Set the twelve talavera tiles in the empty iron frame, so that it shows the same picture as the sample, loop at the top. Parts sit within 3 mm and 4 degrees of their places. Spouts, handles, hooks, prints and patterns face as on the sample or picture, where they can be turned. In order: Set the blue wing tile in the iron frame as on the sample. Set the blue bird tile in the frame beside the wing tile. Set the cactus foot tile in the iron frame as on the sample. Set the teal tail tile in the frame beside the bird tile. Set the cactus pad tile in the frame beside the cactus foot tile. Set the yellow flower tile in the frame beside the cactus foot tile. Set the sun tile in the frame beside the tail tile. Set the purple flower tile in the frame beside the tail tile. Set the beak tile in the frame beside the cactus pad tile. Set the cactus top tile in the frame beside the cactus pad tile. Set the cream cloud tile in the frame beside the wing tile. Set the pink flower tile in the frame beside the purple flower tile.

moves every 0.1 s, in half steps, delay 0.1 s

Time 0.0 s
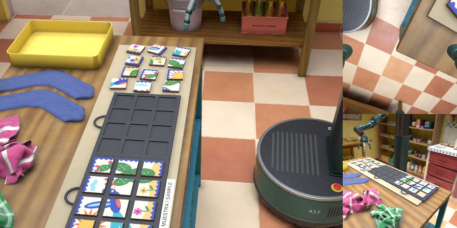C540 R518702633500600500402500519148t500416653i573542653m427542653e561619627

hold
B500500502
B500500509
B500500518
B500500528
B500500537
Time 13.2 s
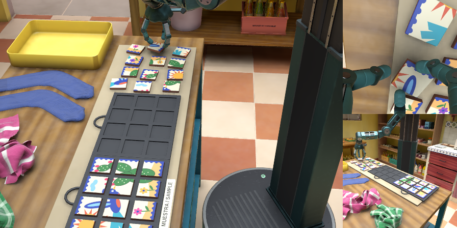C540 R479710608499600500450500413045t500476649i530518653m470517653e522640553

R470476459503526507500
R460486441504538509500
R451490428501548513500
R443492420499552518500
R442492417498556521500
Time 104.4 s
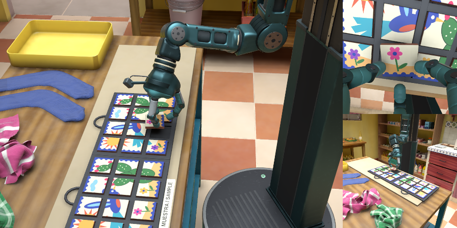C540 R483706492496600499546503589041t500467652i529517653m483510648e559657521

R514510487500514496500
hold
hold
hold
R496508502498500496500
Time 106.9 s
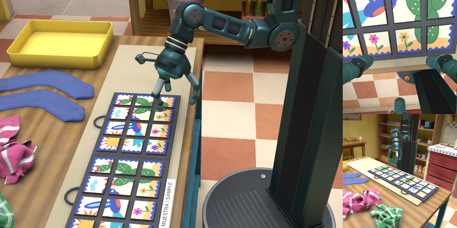C540 R493694501499600499569501572089t500447652i545526653m454526652e567657523

R517482536501514497500
R507494519
hold
hold
hold
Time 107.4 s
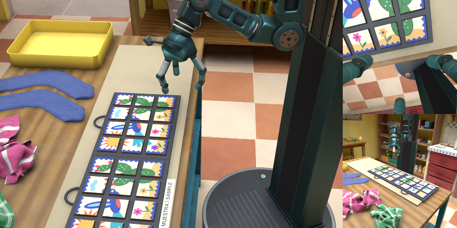C540 R497688509500600500576500565089t500447652i546526653m454526652e570657522

hold
hold
hold
hold
hold
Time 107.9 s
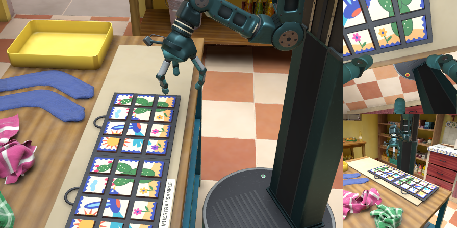C540 R497688509500600500576500565089t500447652i546526653m454526652e570657522

hold
hold
hold
hold
hold
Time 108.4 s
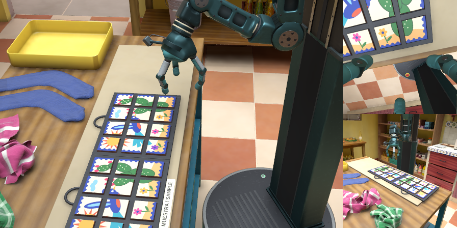C540 R497688509500600500576500565089t500447652i546526653m454526652e570657522

done
